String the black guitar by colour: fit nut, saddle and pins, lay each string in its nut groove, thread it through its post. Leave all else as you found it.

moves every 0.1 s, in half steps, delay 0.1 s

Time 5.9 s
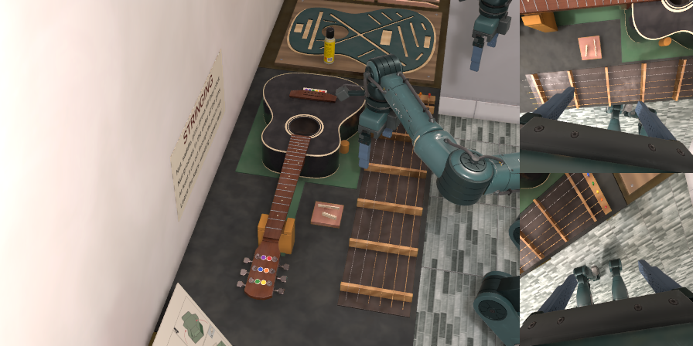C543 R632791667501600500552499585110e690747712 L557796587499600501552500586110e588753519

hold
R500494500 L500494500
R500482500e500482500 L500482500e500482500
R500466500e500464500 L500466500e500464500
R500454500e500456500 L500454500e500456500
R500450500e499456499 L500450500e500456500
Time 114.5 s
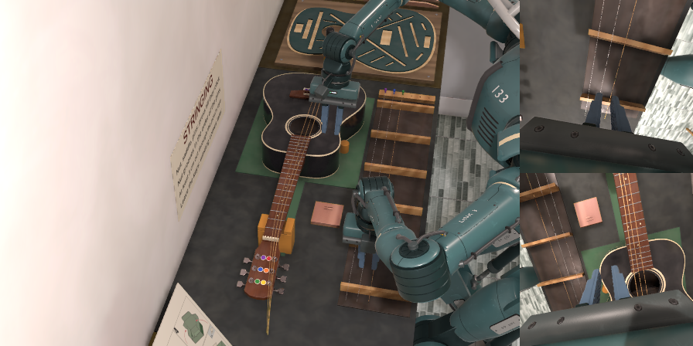C543 R535811619495598482403499523020e592739682 L549828530500600500597500477016e559749459

R567502585507500496500 L507512499
R565502587507500496500
R565500587509498498500 L500500500
R567500585509498498500e588502531
R567502585509500498500e591506526
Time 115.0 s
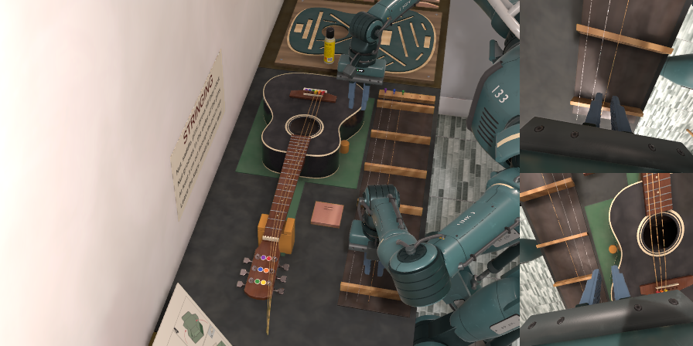C543 R555811645497599490403499523020e615740695 L552833530500600500597500477016e559751459

R565502587509500498500e593508519
R565504587509500498500
R565506584509500498500
R564518582506500497500
R560532581506500497500
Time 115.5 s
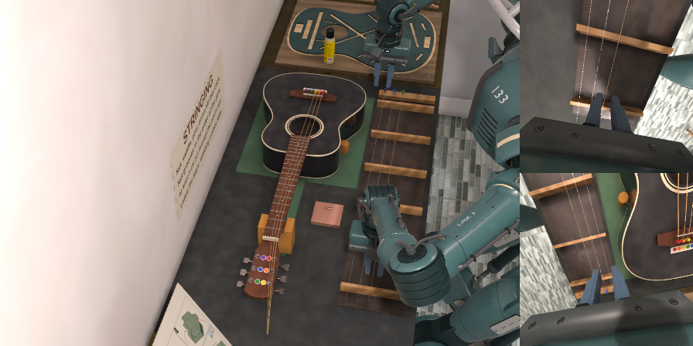C543 R573812669499600498403499523020e641743700 L552833530500600500597500477016e559751459

R554552575
R548566565
R538570554
R532564547
R522546534
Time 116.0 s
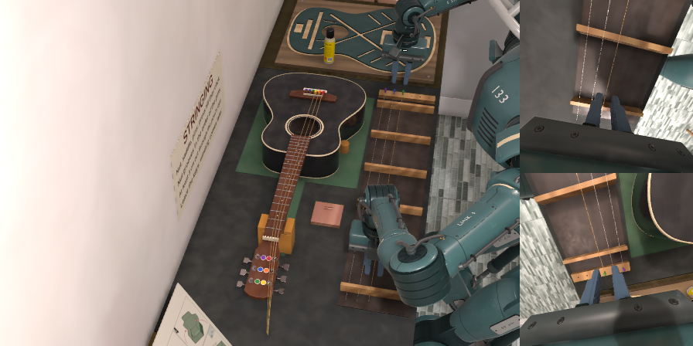C543 R588826687500600500403500523020e658748698 L552833530500600500597500477016e559751459

R515528519
R507512507
hold
hold
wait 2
R497510500500500500496 L499508501500498500500
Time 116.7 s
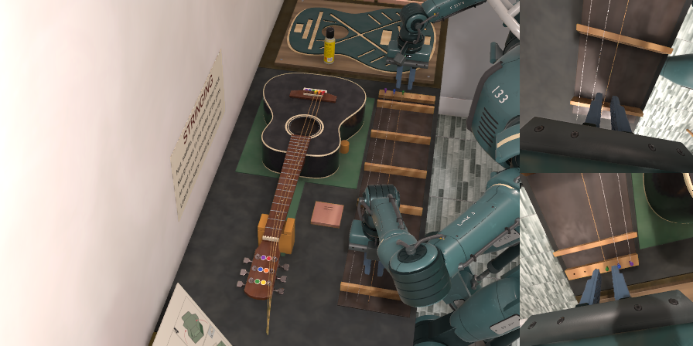C543 R591833692500600500403500523020e660749698 L552833530500600500597500477016e559751459

R497520500 L499518501500496500500
R500522500 L499520501
R500520500 L500518500500500500496
R500514500 L500514500
R500508500 L500508500
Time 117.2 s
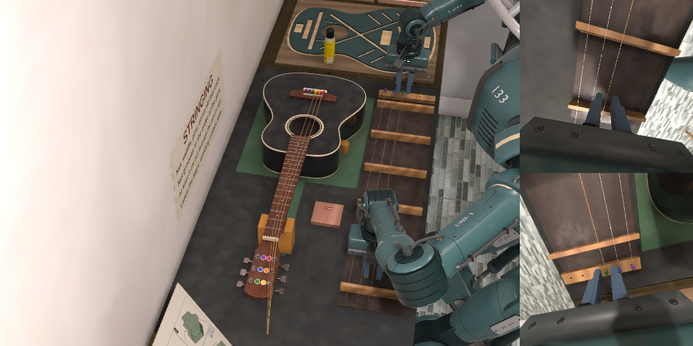C543 R591838692500600500403500523016e657749698 L552837530500600500598500479013e558753460

R500504500
hold
hold
R500500500501500501484 L500500500500500500488
hold
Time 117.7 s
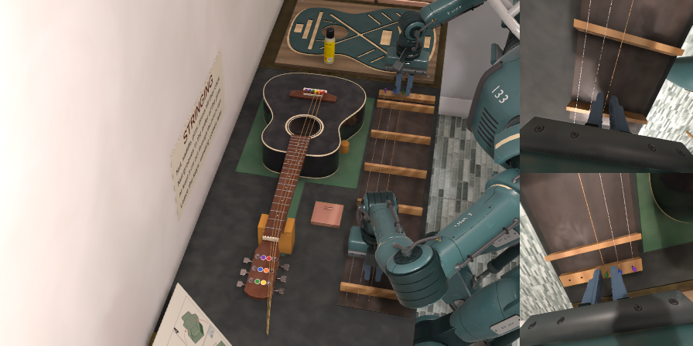C543 R591839692500600500403500523016e657749698 L552838530500600500598500479012e558753461

R500500500500500500500
hold
hold
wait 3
R500486500 L500488500
R499472499 L499474499
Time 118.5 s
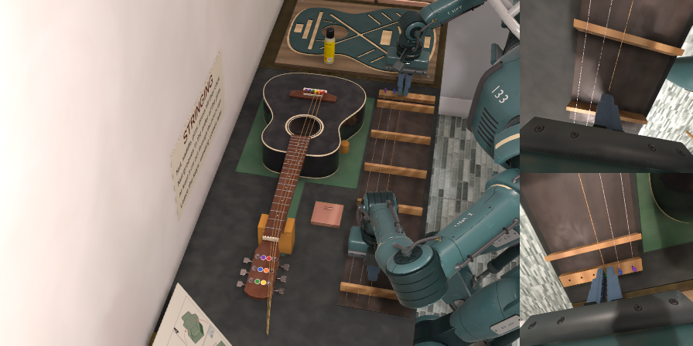C543 R591839692500600500403500523005e657749698 L552838530500600500598500479000e558753461

R493462498 L494460497
R485454495 L490450495e508470488
R468438489 L479432489
R451424485 L470416482
R440420482 L460410477
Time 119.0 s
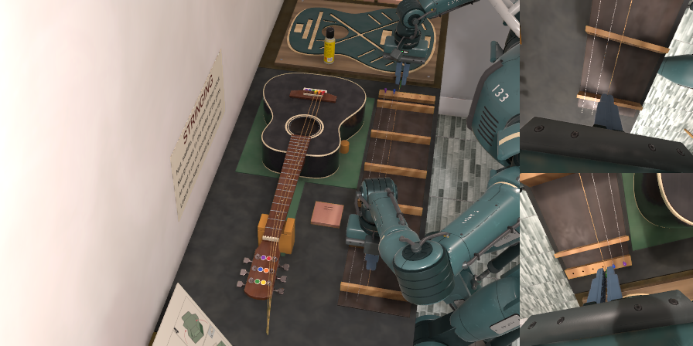C543 R587827691500600500403499523005e658747698 L549826529500600500598500479000e560747457

R429422478 L449414473
R415442472 L436432469497498500500
R404464468 L427454467496496501500
R395482468e394476493 L420474465496496501500
R395496468e389478485 L415486466493496501500e487486515
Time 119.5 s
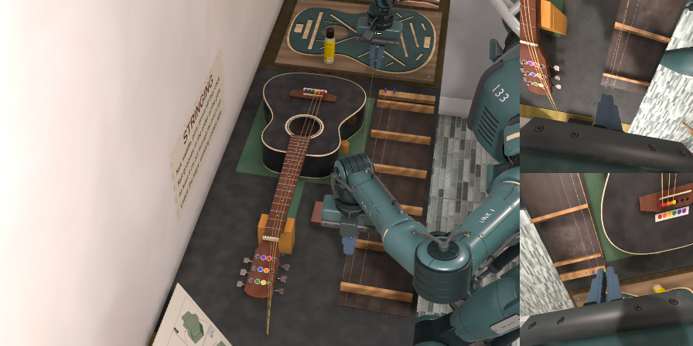C543 R566810685500600500403500523005e638743700 L534805521500600499598500480000e565740453

R393500468e388484475 L414492465493496501500
R393502468e391488466 L414494465494496503500
R398502468e400496461 L418496466494496503500
R409506472 L426498470494496503500
R433516480 L444510478
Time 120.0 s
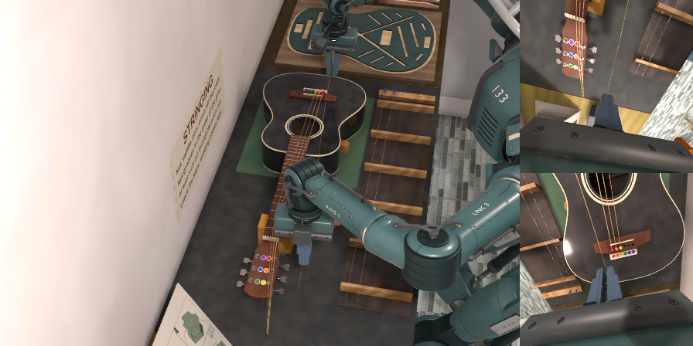C543 R540810677500600500403500523005e608739692 L513803512500600494599499484000e561738458

R458526487 L464522487499498501500
R480532493 L483528494
R494530500 L494528500
R501518501500502500500 L501518501
hold
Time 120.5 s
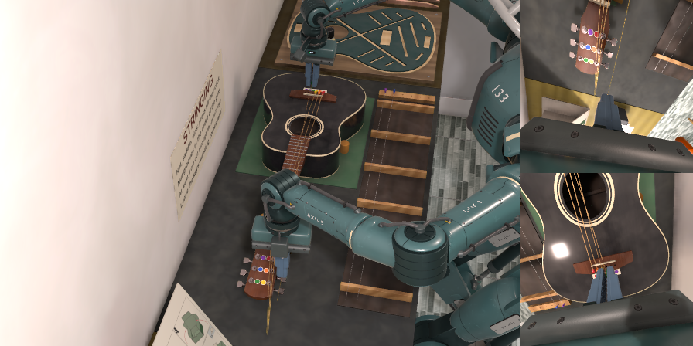C543 R527816672500600500403500523005e598743686 L503808508499600492599500486000e557740461

hold
R500500500
hold
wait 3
R499502501
R499504501
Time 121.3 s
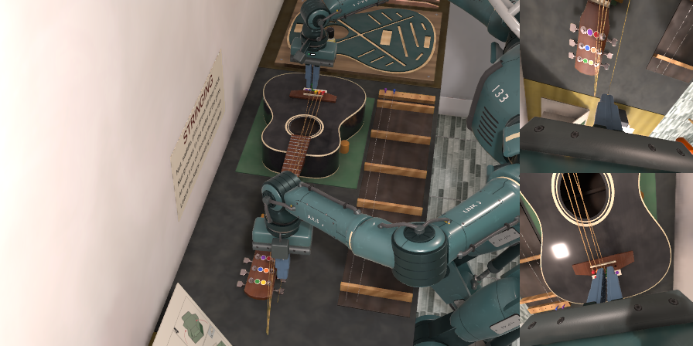C543 R527817672500600500403500523005e598743686 L503809508499600492599500486000e557740461

R500508500
R500512500 L500502500
R500512500
R500512500
R500512500
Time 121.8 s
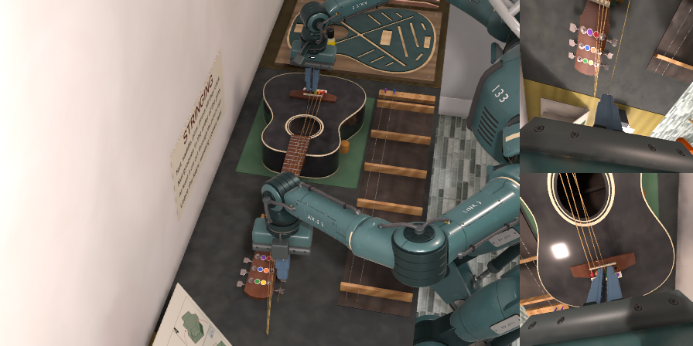C543 R527820672500600500403500523005e597744686 L503809508499600492599500486000e557740461

R501512501
R501516501
R501520501 L499500501
R499522501
R499516501
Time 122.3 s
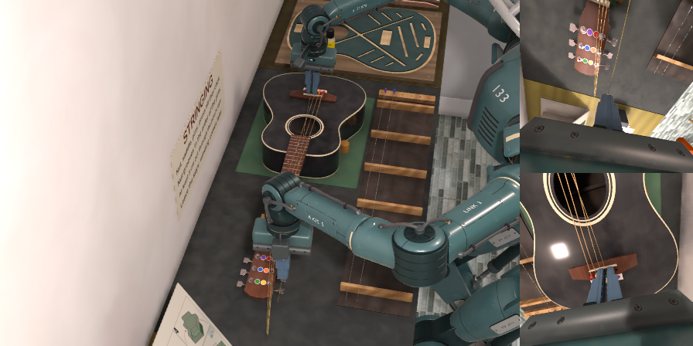C543 R527821673500600500403500524005e597745686 L503809508499600492599500486000e557740461

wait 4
L497502503
hold
hold
hold
R499510501
R499502501499500501510
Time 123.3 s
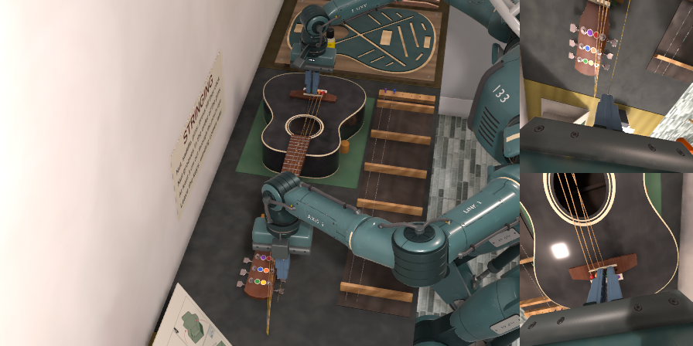C543 R527821673501600500403501524005e597745686 L503809508499600492599500486000e557740461

R499502501500500503508
hold
R503502500500500500500
R503500500
R501488499
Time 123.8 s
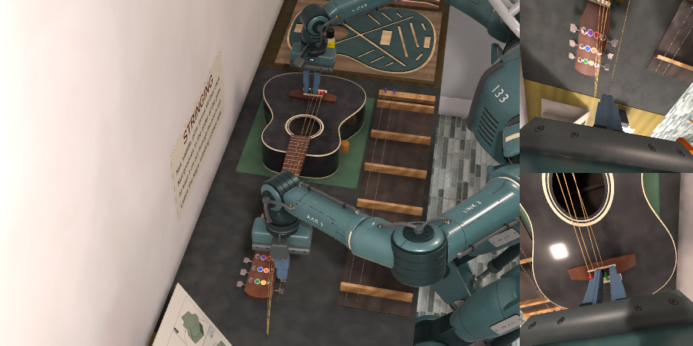C543 R526821673500600500403500523013e597745686 L503809508499600492599500486000e557740461

R500474500
R497476500
R493490501 L500500500
R489498502
R486502502
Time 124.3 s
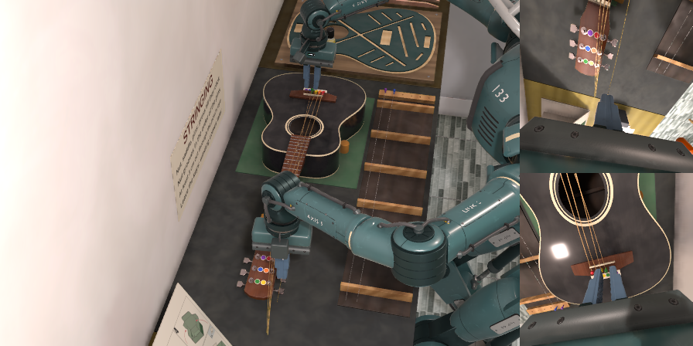C543 R526817673500600500403500524013e597743686 L503809508499600492599500486000e557740461

R491508502
R496514501 L499500499
R500516500
R500518500 L500500497
R500518500
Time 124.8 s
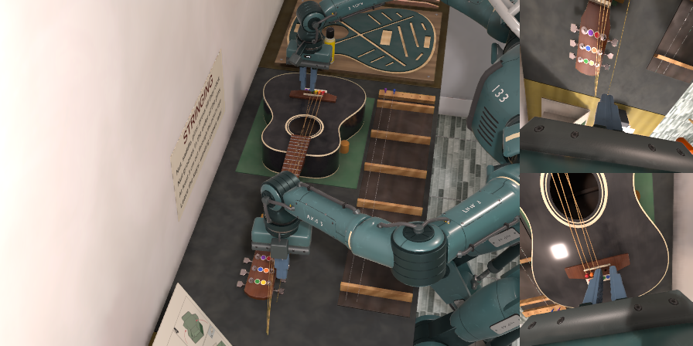C543 R524820673500600500403500524013e595745685 L502809508499600492599500486000e557740461

R500524500
R501532501 L499502499
R504536502
R504542502
R504548502
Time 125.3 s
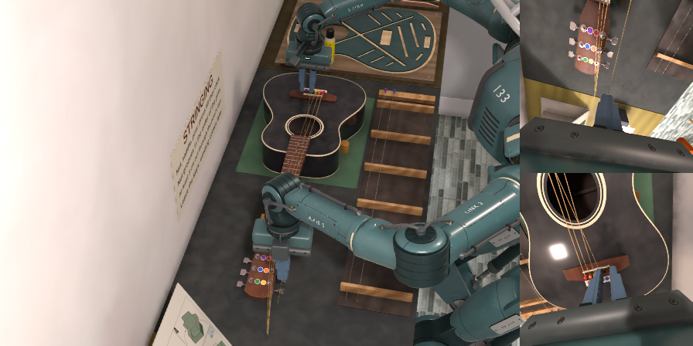C543 R524820673499600500403499524014e595745684 L503809507499600492599500486000e557740461

R504548502
hold
hold
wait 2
L494500503
hold
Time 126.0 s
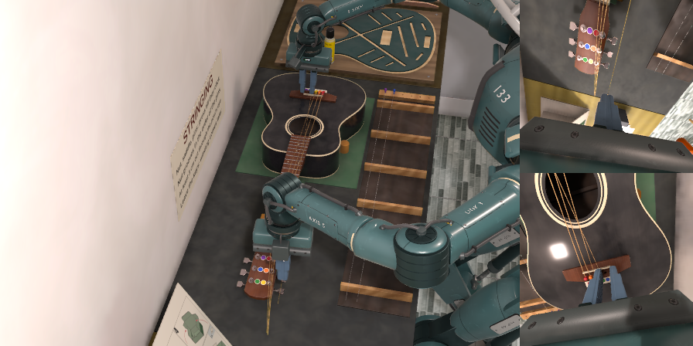C543 R524822673500600501403500524014e594746684 L503809507499600492599500486000e557740461

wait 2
R501530501
R500514500
R500486494
R498458480e504470502
R491452446493498504500e496470496 L500500500
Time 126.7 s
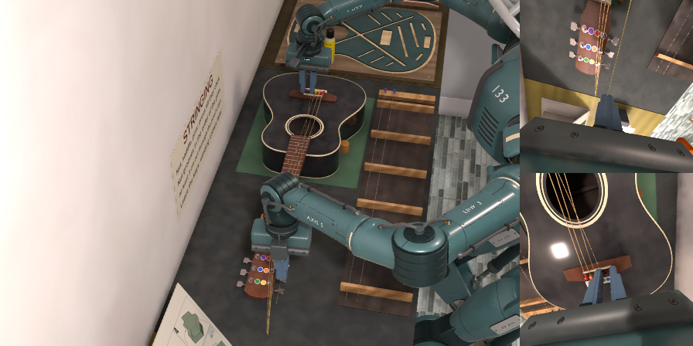C543 R524821673501600500403501523013e595745684 L502809507499600492599500486000e557741461

R490472412487496504500e485492489
R489492396486496502500e481504485
R490500393486498502500e471502477
R487500393486498502500e471500475
R487498393486496502500e469504472
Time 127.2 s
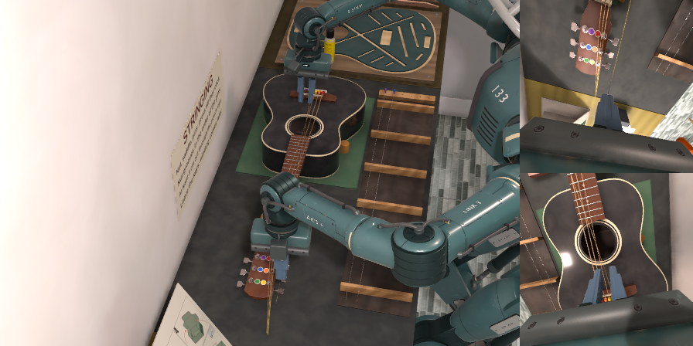C543 R521814650498600490402500521013e591742681 L502809508499600492599500486000e557741461

R487498393487496504500e466510469
R490500393486498502500e466508466
R490500393486498502500e468510464
R488500395487498504500
R487500393487496504500
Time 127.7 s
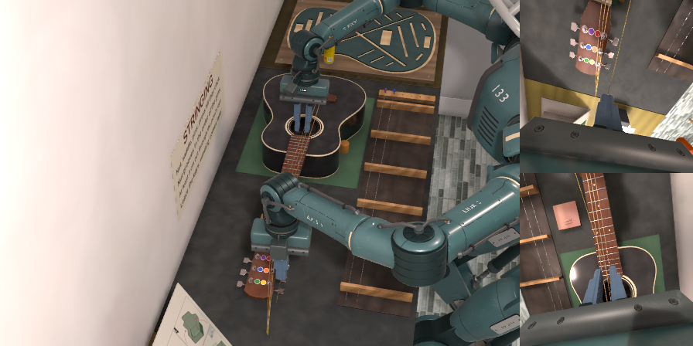C543 R518814621496597478402501519013e582744672 L502809508499600492599500486000e557740461

R488500395486496502500
R488498395486498502500
R489500396486498502500
R489500405487496504500
R490498417490498504500
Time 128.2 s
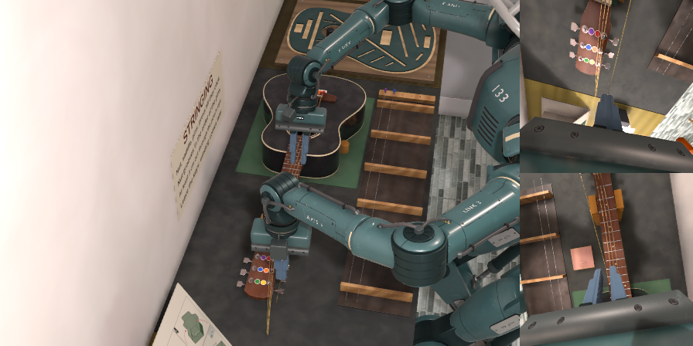C543 R515813592495594466401501516013e573748659 L502809508499600492599500486000e557740461

R494500440493498501500
R496500463
R497500484497500500500
R499500496499500501500
hold
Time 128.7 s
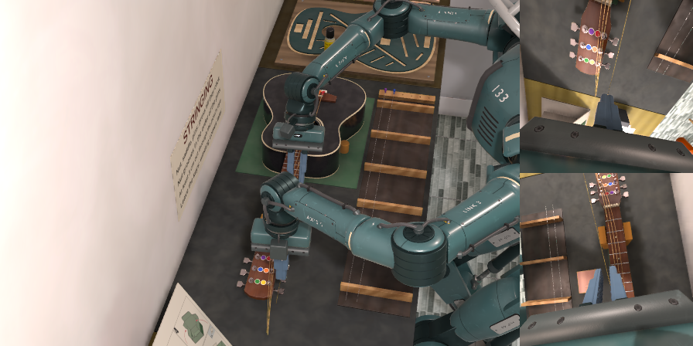C543 R513813578495592460401500514013e569750650 L502809508499600492599500486000e557740461

R501500501
hold
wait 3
L501500499
L504498499
hold
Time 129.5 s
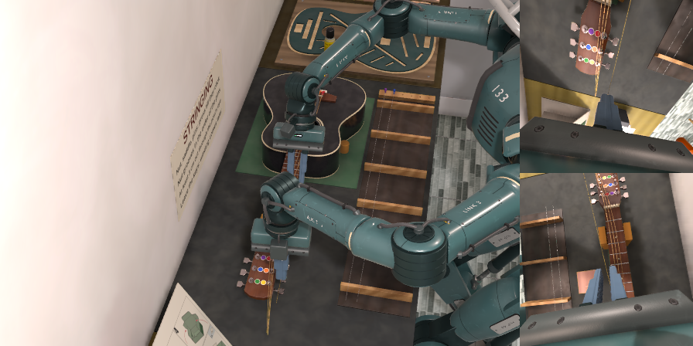C543 R513813578494591460401500514013e569750651 L502809507499600492599500486000e557740461

L500500500
hold
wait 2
R500510500
R501520499
R501518499
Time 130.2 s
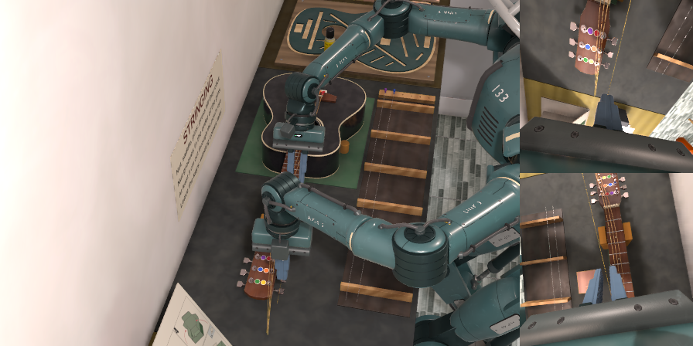C543 R513813578494591460401500514013e569750651 L503809507499600492599500486000e558740461

R500508500
R500504500
hold
hold
R500498500500500500487
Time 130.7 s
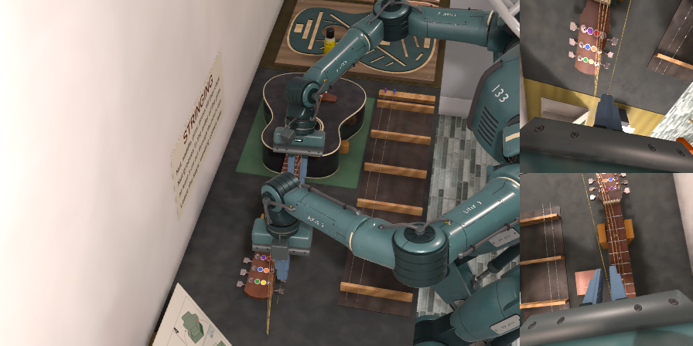C543 R513817578494591460401500514013e569752650 L503809507499600492599500486000e557740461

hold
hold
hold
hold
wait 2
R501500501503502500500 L500500503
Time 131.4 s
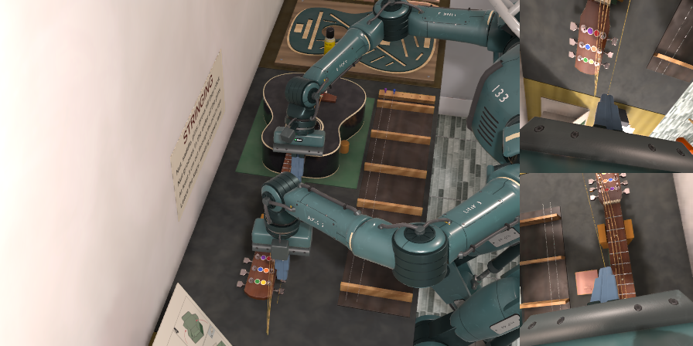C543 R513816578494591460401500514000e569751651 L503809507499600492599500486000e557740461

R503500506509506498500 L498502507503502500500
R502500511514510495500 L496502514507504499500
R503500516522514494500 L496504520509504498500
R506500519524516494500 L495504524509504498500
R508500520526516493500 L495504524509504498500
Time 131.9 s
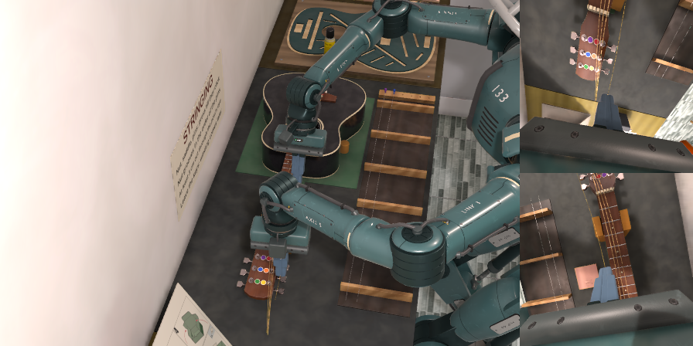C543 R514816580494596473403501523000e568748648 L502809511500600497599500483000e557741462

R506498522527518491500 L493504525510504499500
R506498522526518493500 L494506527510504499500
R509498527522514494500 L493506534513506499500
R511498533517510495500 L489508542517508498500
R515498543510506496500 L488510552523512495500
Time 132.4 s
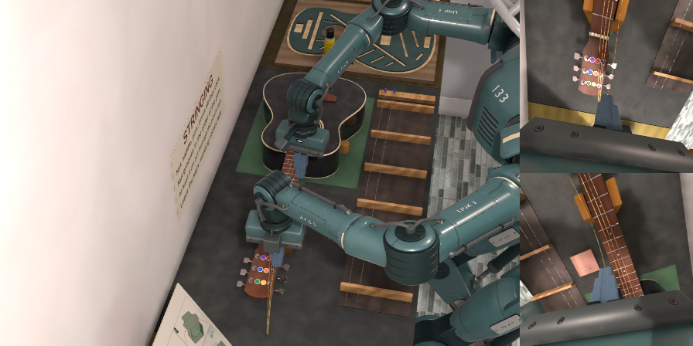C543 R516816587498600495407500537000e567742642 L500811519501600507598500478000e555743464

R516496553 L484512563527514494500
R518496559 L483514567527514494500e479518533
R519496556 L483514564527512494500
R516498547 L485512554524510497500
R512500537e514488528 L491514541520508498500
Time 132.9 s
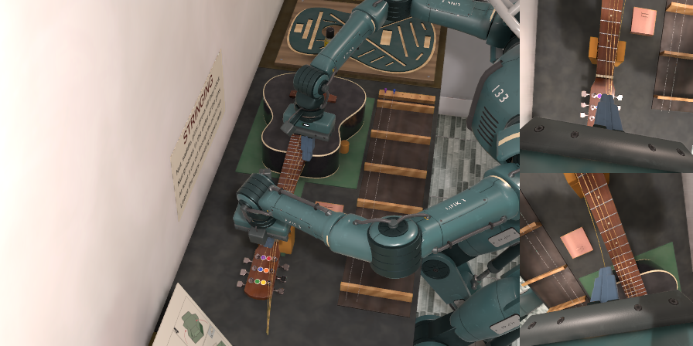C543 R521815601499600498408500539000e571739653 L496814536509595531594502467000e550748472

R509504524e509490516 L496516528
R505506514e505504512 L499516514503502500500
R500506503e500508503 L500514503
R497506494e497500494 L497514494
R496502490e494498487 L496510490
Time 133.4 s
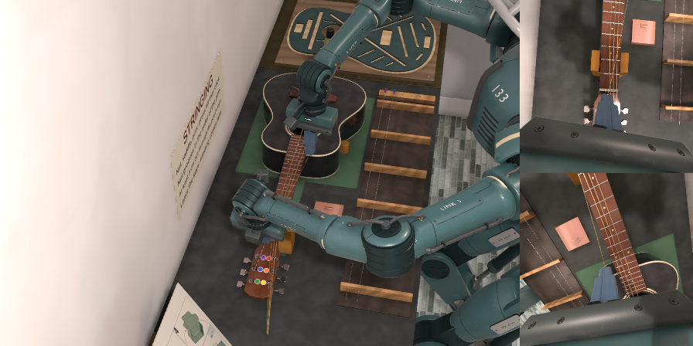C543 R522816606499600498408500539000e573738658 L495818541511593536593503464000e548752476

R495500488e496504493 L496506490
Re496500493 L496502493
hold
R500500500
hold
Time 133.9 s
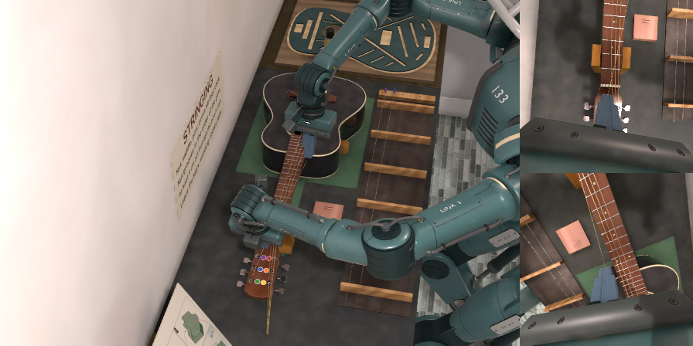C543 R521816604499600498408500539000e572738656 L494820539511593536593504464000e548753475

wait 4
R499500499
L500502497
R499500496 L499502496
R499500493 L497502494
R499500493 L497502494
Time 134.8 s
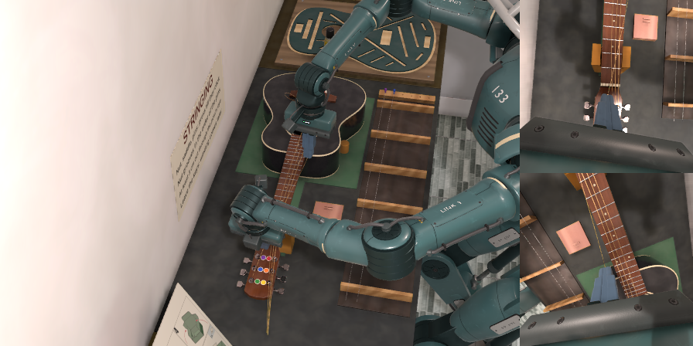C543 R521816604499600498408500539000e572738655 L494820539511593536593504464000e548753475

R497500494 L497502494
R497500494 L497502494
R497500494 L497504494
R496500493 L497504494
R496500493 L497504494
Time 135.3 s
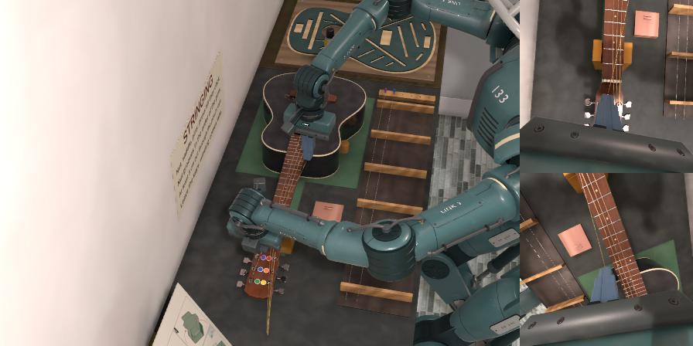C543 R521816602499600498408500538000e571738654 L493820537511593536593504464000e548754475

L497502494
hold
hold
hold
R496500490 L496504490
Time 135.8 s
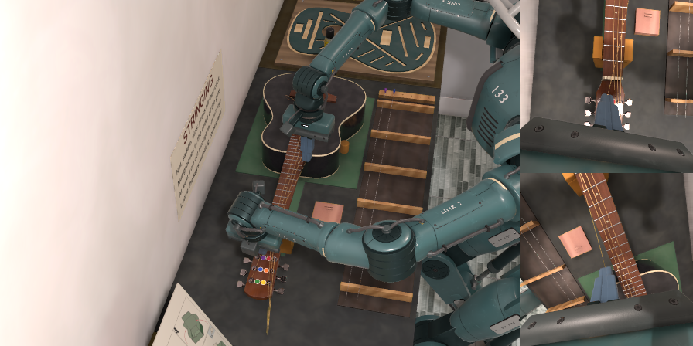C543 R520816601499600498408500539000e571739653 L493821536511593536593504464000e548754475

R492500480 L492508480
R490500477 L490512474
R490500480 L491510478
R494500487 L495506486
hold
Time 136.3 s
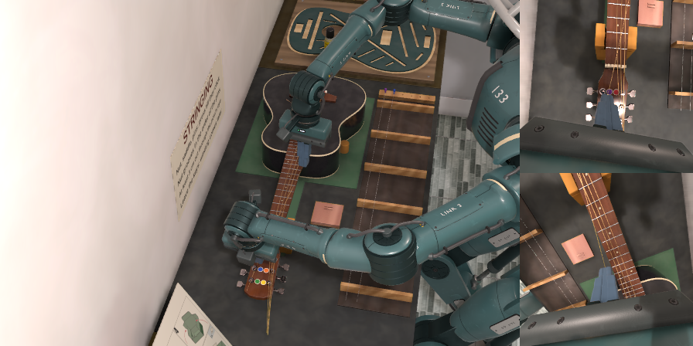C543 R518816596499600498408500539000e569739649 L491823531511593536593504464000e549755474

hold
hold
hold
hold
hold
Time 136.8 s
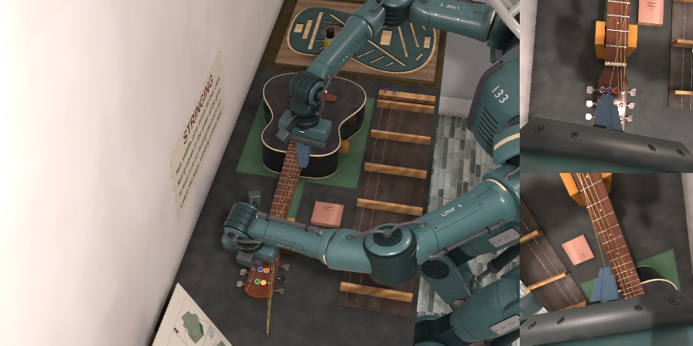C543 R518816596499600498408500539000e569739648 L491823531511593536593504464000e549755474

R501500501
hold
hold
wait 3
R505500512 L504496510
R509500522 L508492520e494490505
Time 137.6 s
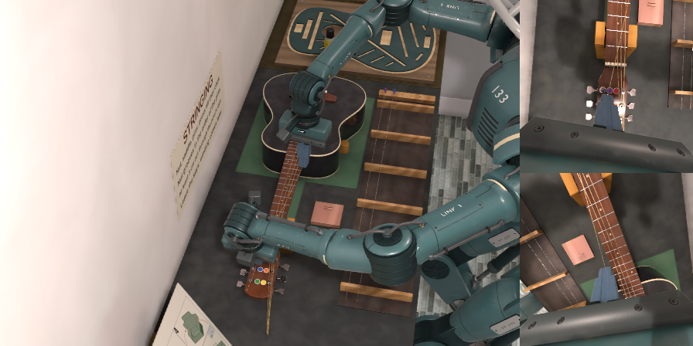C543 R518816596499600498408500539000e569739648 L491823531511593536593504464000e549755474

R510500526 L510488526
R510500526 L510488526
R510500523 L509488524
R510500523 L509490524
R509500522 L509492522
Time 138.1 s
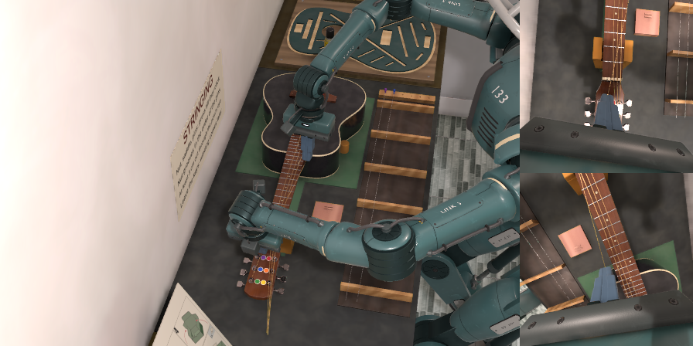C543 R521816602499600498408500539000e571739654 L493820537510593536593504464000e548753475

R506500516 L506494516
R501500504 L501498504
R496500493 L497502494
L498504491
hold
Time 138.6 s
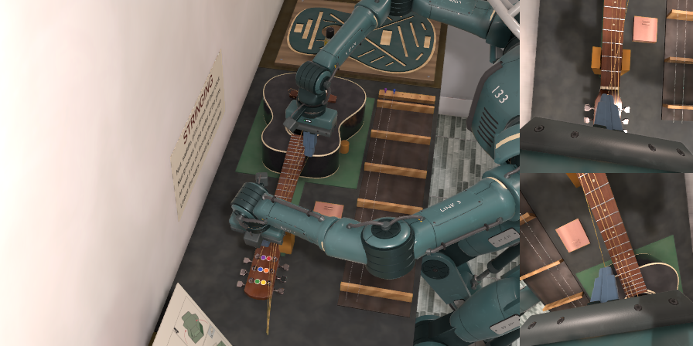C543 R522816605499600498408500539000e572738657 L494819540510593536593504464000e548753475

hold
hold
hold
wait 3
R499500499 L499500499
R499500496 L499500496
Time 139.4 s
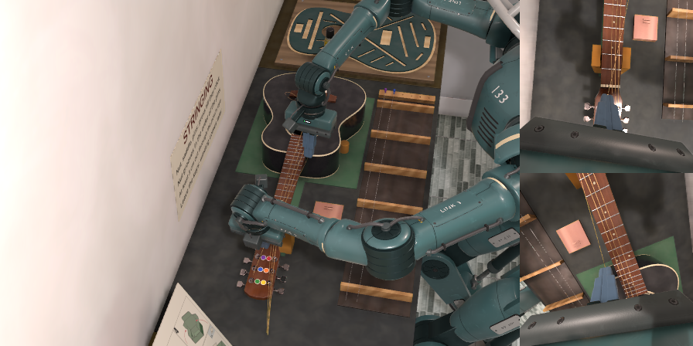C543 R522816604499600498408500539000e572738656 L494820539511593536593504464000e548753475

R497500494 L499502496
R497500494 L499502496
R499500496 L497502494
R500500494 L497502494
R499500493 L497504494
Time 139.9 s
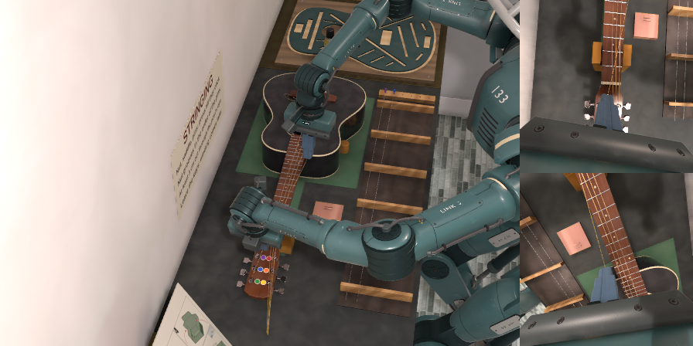C543 R521816603499600498408500539000e572739655 L494820538511593536593504464000e548753475

R496500493 L497504494
R496500493 L498502491
R496500493 L498502491
hold
hold
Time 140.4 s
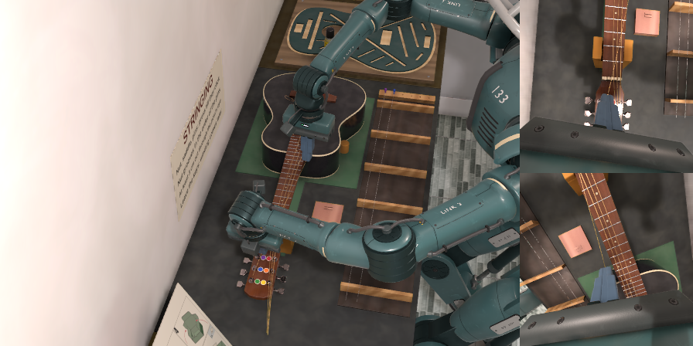C543 R520816601499600498408500539000e571739653 L493821536511593536593504464000e549754475

hold
R496500490 L496504490
R492500480 L491510478
R491500476 L490512474
R491500478 L491510478
R495500488 L494506487
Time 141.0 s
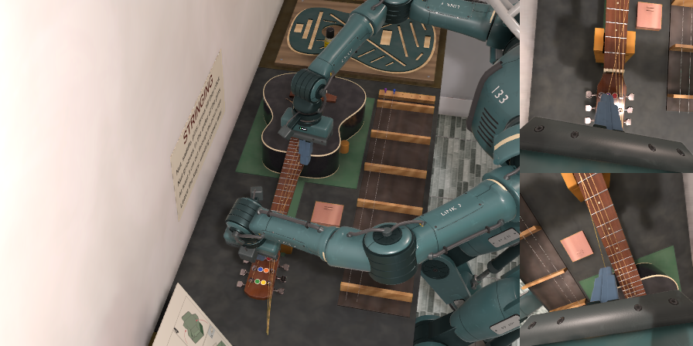C543 R519816598499600498408500538000e569739650 L491823532511593536593504464000e549755474

L497502494
R500500500
hold
hold
hold
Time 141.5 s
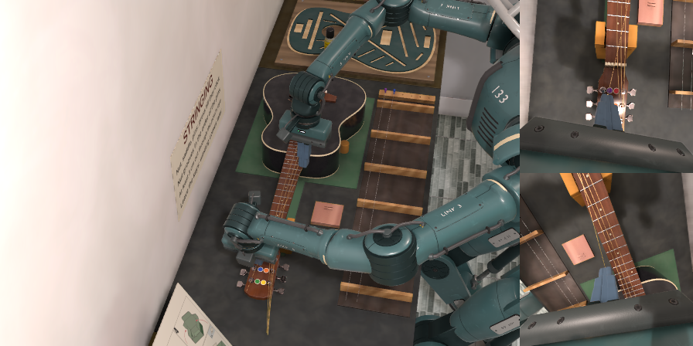C543 R518816596499600498408500539000e569740648 L491823531511592537593504464000e549756474

hold
R505500512 L504496510
R509500522 L508490520e494488505
R510500526 L510488526
R510500526 L510488526
